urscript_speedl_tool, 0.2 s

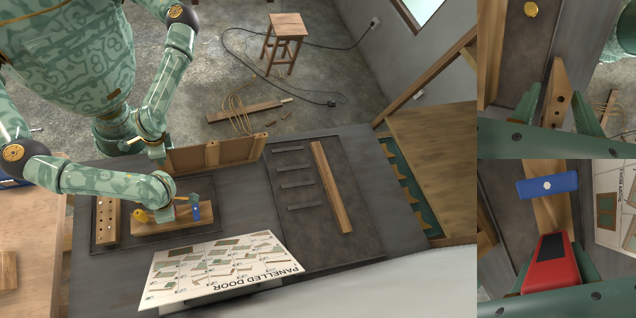R -134 791 186, -1 100 1, 26 1 -97, 42. L -178 773 364, -3 100 0, -25 -1 97, 44. Base. Camera 961, 10 90 43, 99 -11 0

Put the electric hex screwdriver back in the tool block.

speedl(in_tool([0.003, 0.000, 0.033, 0.00, 0.00, 0.00]), a=5) # right
rq_move(181) # right
speedl(in_tool([0.000, 0.000, 0.000, 0.00, 0.00, 0.00]), a=5) # left
rq_move(152) # left
set_base([0.000, 0.000, 0.00])
